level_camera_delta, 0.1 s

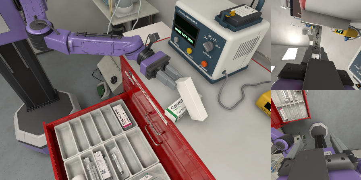R -518 250 438, 0 100 0, -89 0 -46, 94. L 123 438 402, 66 9 -75, 75 0 66, 27. Camera 1436, -1 76 65, 100 2 0

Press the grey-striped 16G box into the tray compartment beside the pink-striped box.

R500500500 L491500511500501500498
